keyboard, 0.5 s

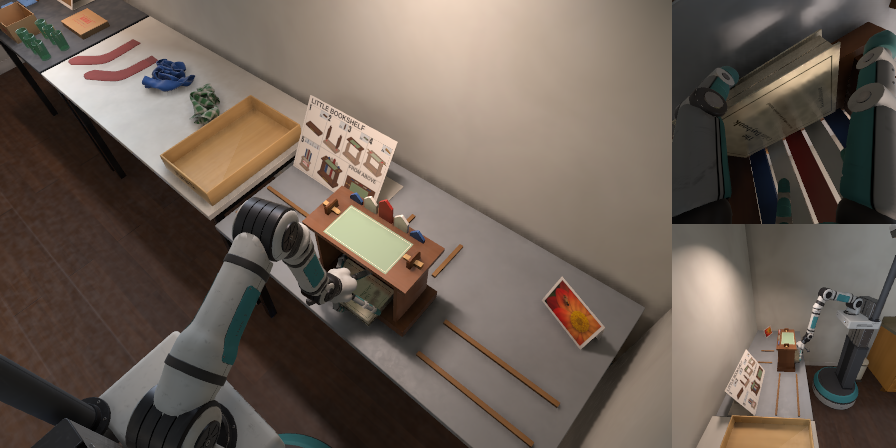R -64 1263 721, 32 81 49, 44 -59 68, 158, tips 0 -88 146, 112 -36 130, 52 71 147, -52 71 146, -113 -37 129. Base. Camera 1365, -7 79 60, 100 9 0

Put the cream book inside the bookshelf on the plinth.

> d17 r12 w25 i6 q4 l4 thumb 0 2 1 index -1 0 0
